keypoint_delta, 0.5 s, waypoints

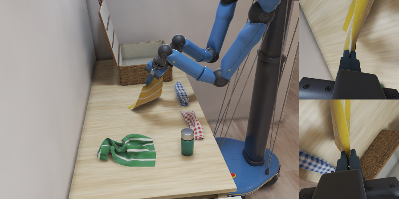R 31 715 1513, -43 87 23, -76 -49 43, 8. L -50 715 1371, -43 87 23, 75 49 -44, 3. Base. Camera 926, -3 52 86, 100 6 0

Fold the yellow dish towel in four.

R520469554458481490464480476 L556469539458480489465480477 B500500500
